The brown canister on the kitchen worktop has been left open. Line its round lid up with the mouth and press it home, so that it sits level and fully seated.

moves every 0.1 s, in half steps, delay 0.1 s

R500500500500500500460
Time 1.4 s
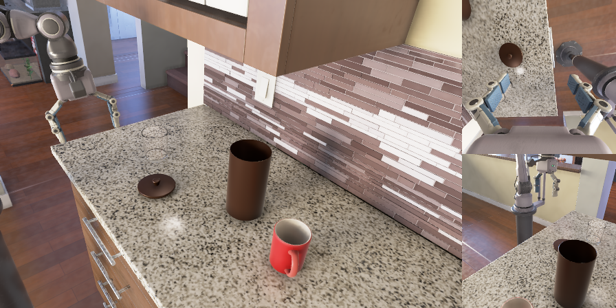C533 R423604420515599495413511452106

R505504504497496497460
R512512510492488492460
R520520516487482488460
R526526520483478485478
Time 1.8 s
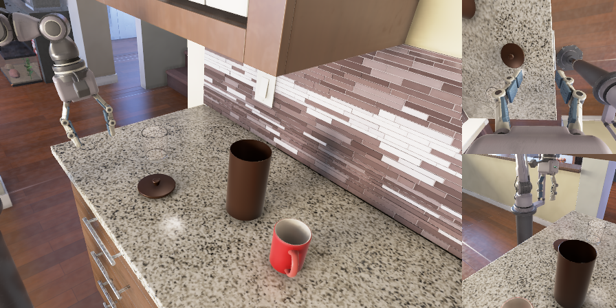C533 R425606421520598492417512446057

R529528523483474481500
R528528525481472480500
R528528525481474480500
R529530523481474480500
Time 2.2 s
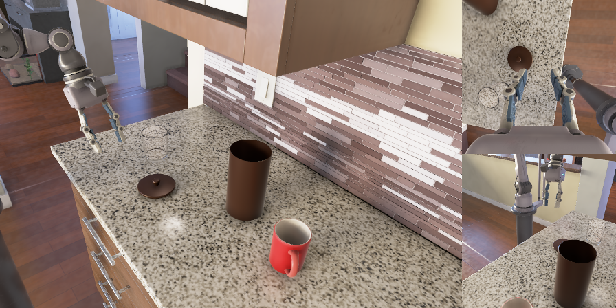C533 R431612426535592484430514430047

R529530523481474480500
R529530523483474479500
R529530523483474479500
R527532522481476480500
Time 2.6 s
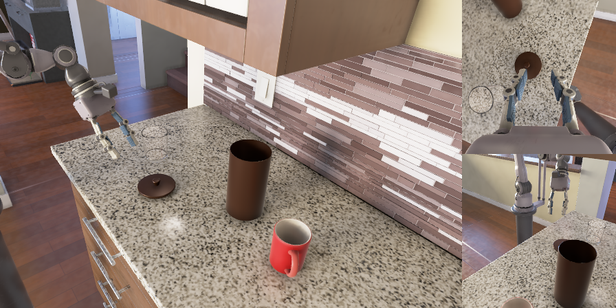C533 R438619431553583480448513416047

R528532520481476480500
R530532521483474479500
R528534518483476479500
R525534515483478479500
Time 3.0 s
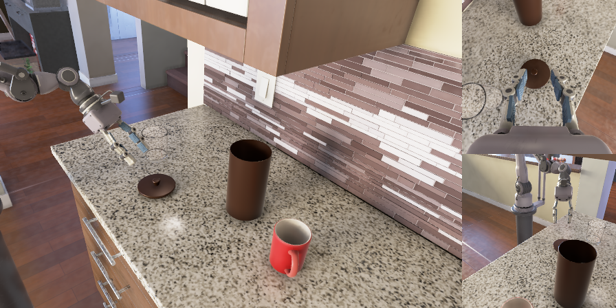C533 R444627436569570481467507406047

R520530512486482484500
R514524508489486489500
R508516502494492492500
R502506501
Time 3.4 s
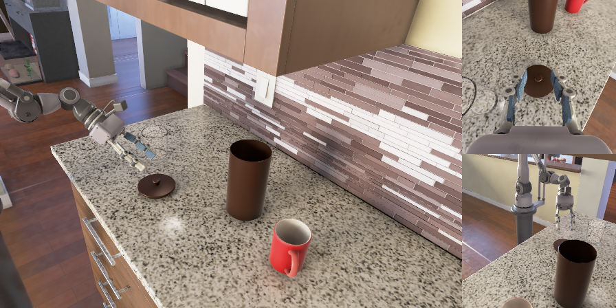C533 R449633438579559483479500402047

hold
hold
R502504499
R511526497
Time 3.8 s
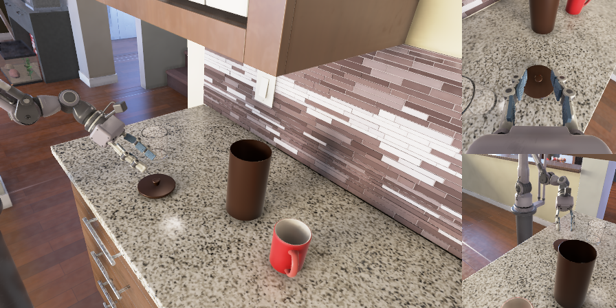C533 R449633438579559483479500402047

R519548497500498500500
R519554497
R516550496
R511538499
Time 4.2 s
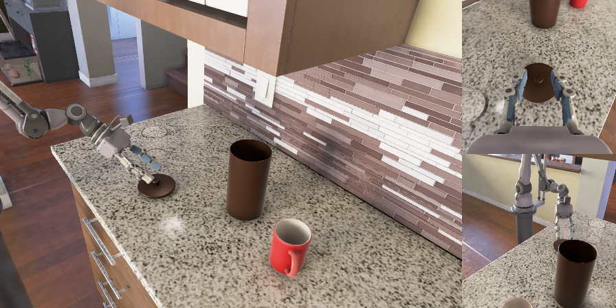C533 R452643437580558484480500402047

R506526500
R502512499
hold
hold
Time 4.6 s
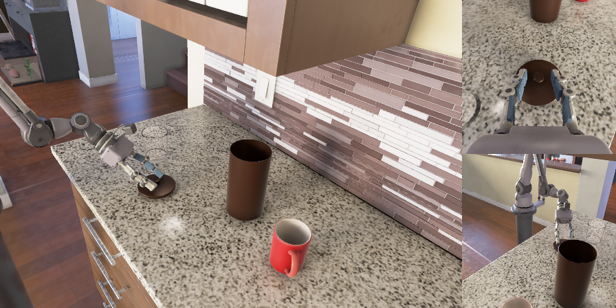C533 R454648437580558484480500402047

R500500500500502500460
R500500500500502500460
R500500500500500500460
R500500500500498500477
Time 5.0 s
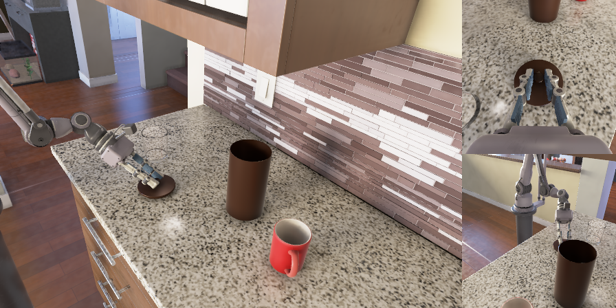C533 R454648437579559483479500402020

hold
hold
R500482500
R502462501
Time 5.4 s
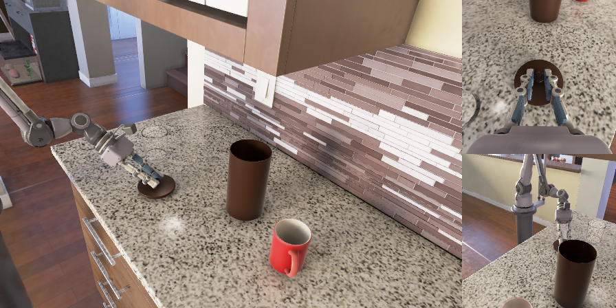C533 R454647437579559484480500402019

R507440498502498501500
R514422496502494499500
R525410492503492497500
R538402490503492497500
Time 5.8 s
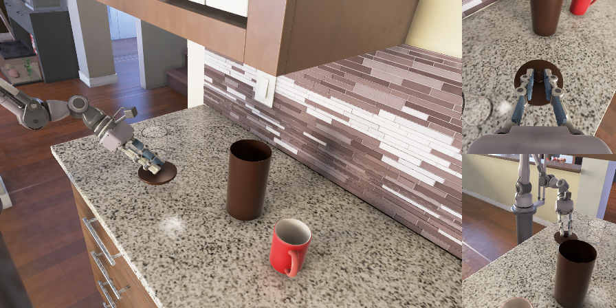C533 R456633436579559487483501401019

R549402487503494497500
R559406483505494497500
R568416479505494497500
R579424476504496495500
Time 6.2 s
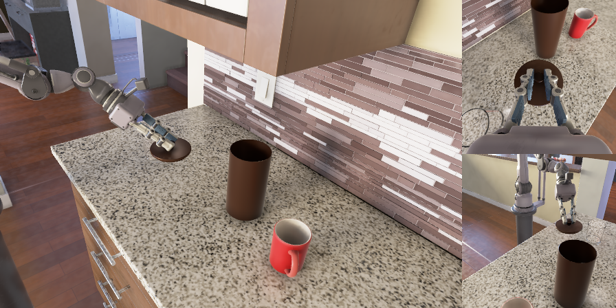C533 R467612433580559493488505401019

R588434475504496495500
R593448472503496497500
R595464470503496497500
R595478472505498497500
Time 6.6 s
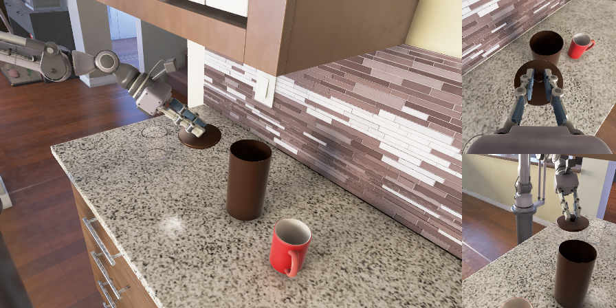C533 R486599427581558497491508401019

R579490478503498497500
R561498484
R532502490501498498500
R509502498
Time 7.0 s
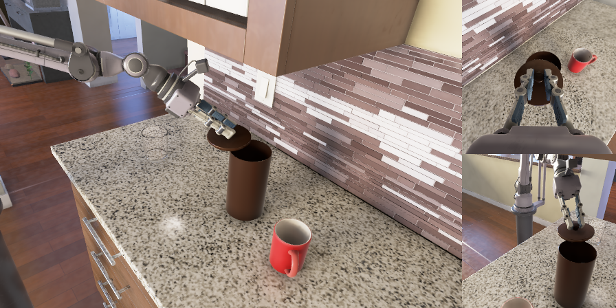C533 R502597423582557499492510401019

hold
hold
hold
R528504497500500506500
R554510494501500511500
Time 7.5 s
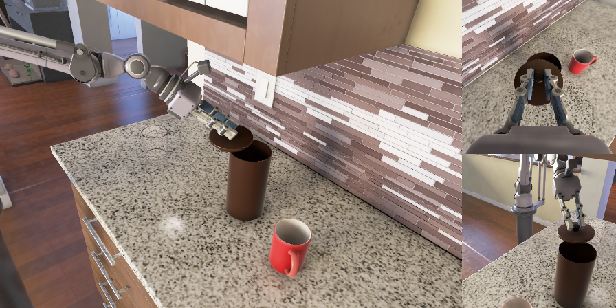C533 R502597423582557500493510401019

R558512491
R546512490
R528510489
R512508487
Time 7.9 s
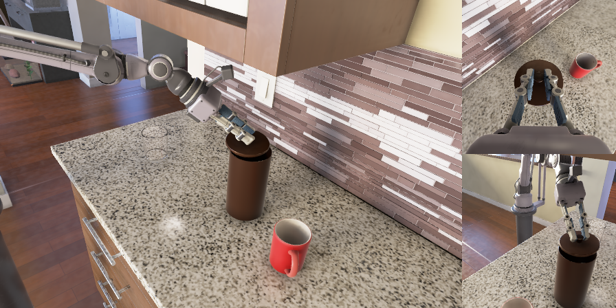C533 R513600421580561500493510401019

R503510490498500499500
R501510498496500499500
R499512502496500499500
R500518500496500501500
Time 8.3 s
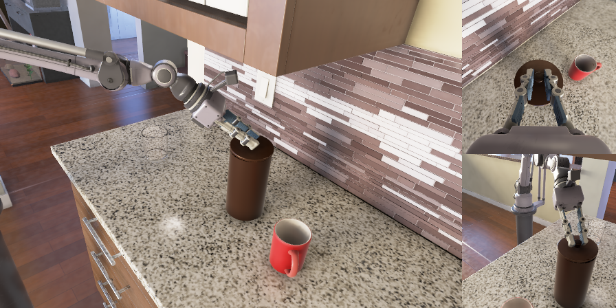C533 R515601420580560500493509401019

R501524498491500502500
R500528500491500502500
R501528498491502502500
R501530498491502504500
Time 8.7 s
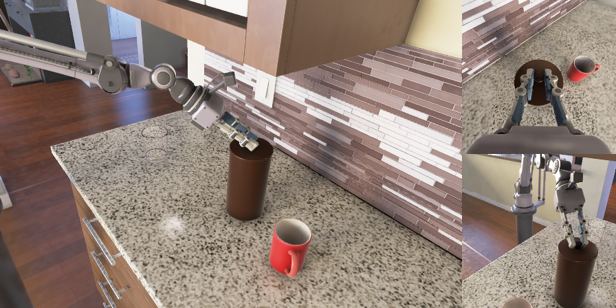C533 R515603420581558497494504400019

R501526496
hold
hold
R501514496
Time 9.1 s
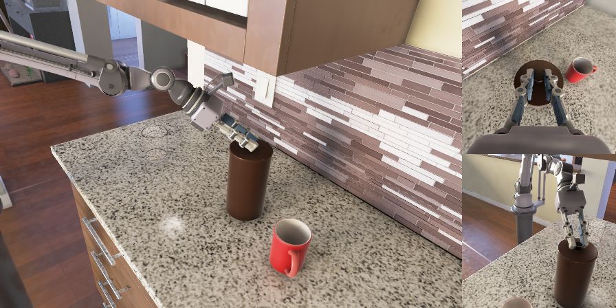C533 R515604420582556495493501400019

R501504496
R501494496
R501486496
R506484500
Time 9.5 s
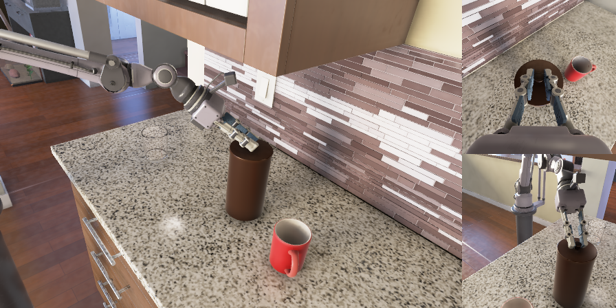C533 R515603420580559494493500400019

R508490500
R506496500
hold
hold
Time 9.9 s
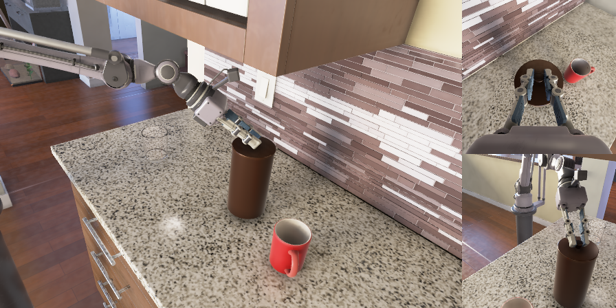C533 R516601420580559494493500400019

hold
R500506500
R500512500
R500512500
R500508500500500500510
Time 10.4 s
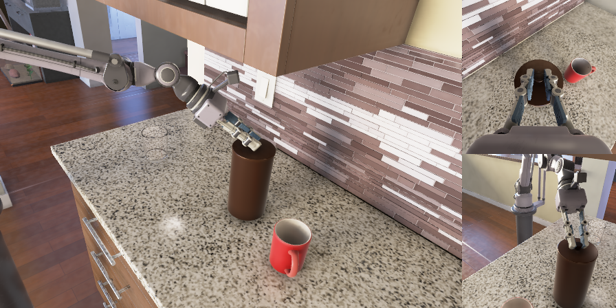C533 R516603420581559494493500400019

hold
hold
hold
R496498501
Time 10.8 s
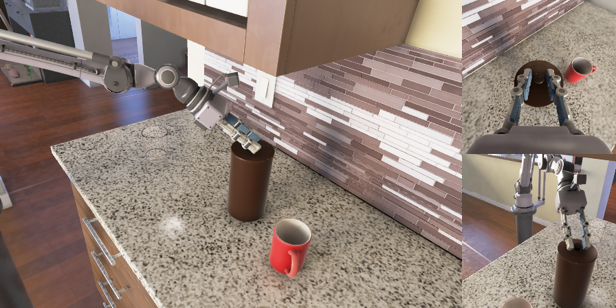C533 R516603420581559494493500400029

R481488501
R463476504500500500518
R440470506
R424468504
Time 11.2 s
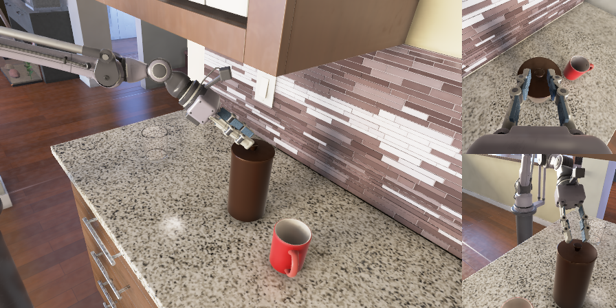C533 R510600420581559494493500400041

R429472503
R445482503
R470492504
hold
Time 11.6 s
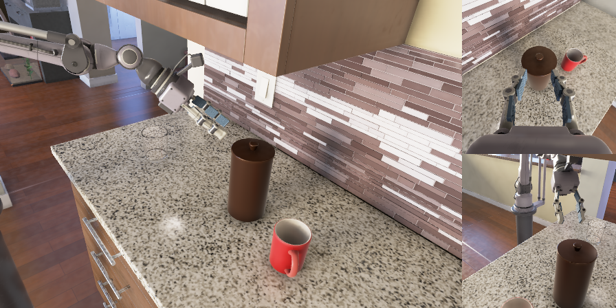C533 R496595421581559494493500400047

hold
hold
R501500498
hold
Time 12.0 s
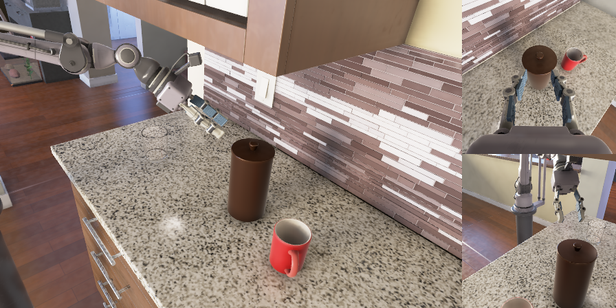C533 R496595421581559494493500400047

hold
hold
hold
hold
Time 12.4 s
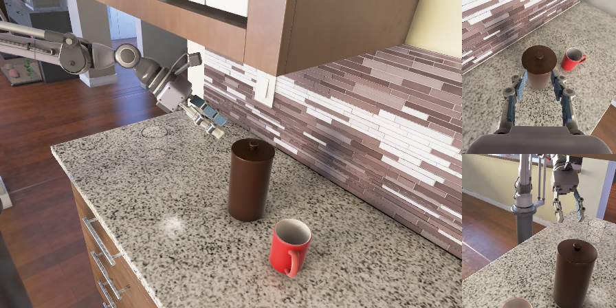C533 R496595421581559494493500400047

done
